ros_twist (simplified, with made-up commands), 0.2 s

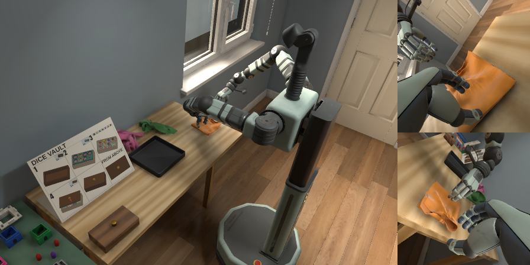R 521 -226 94, 5 19 -98, 34 92 19, 31, tips 13 17 104, 18 61 105, 3 61 105, -10 61 102. L 539 -54 40, -1 -6 -100, 16 99 -6, 40, tips 13 -13 104, 20 -65 105, 5 -66 105, -8 -34 55. Base. Camera -263 1276 1194, 41 -67 -62, -82 -57 8

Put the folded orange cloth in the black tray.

right_twist: {linear: {x: 0.000, y: 0.000, z: 0.000}, angular: {x: 0.00, y: 0.00, z: 0.00}}
right_gripper: {position: 0.031}
right_thumb: {thumb_x: 0.000, thumb_y: 0.000, thumb_z: 0.000}
right_index: {index_x: 0.000, index_y: 0.000, index_z: 0.000}
right_middle: {middle_x: 0.000, middle_y: 0.000, middle_z: 0.000}
right_ring: {ring_x: 0.000, ring_y: 0.000, ring_z: 0.000}
left_twist: {linear: {x: 0.001, y: 0.009, z: 0.000}, angular: {x: 0.00, y: 0.00, z: 0.00}}
left_gripper: {position: 0.040}
left_thumb: {thumb_x: 0.000, thumb_y: 0.000, thumb_z: 0.000}
left_index: {index_x: 0.000, index_y: 0.000, index_z: 0.000}
left_middle: {middle_x: 0.000, middle_y: 0.000, middle_z: 0.000}
left_ring: {ring_x: 0.000, ring_y: 0.000, ring_z: 0.000}
cmd_vel: {linear: {x: 0.000, y: 0.000}, angular: {z: 0.00}}
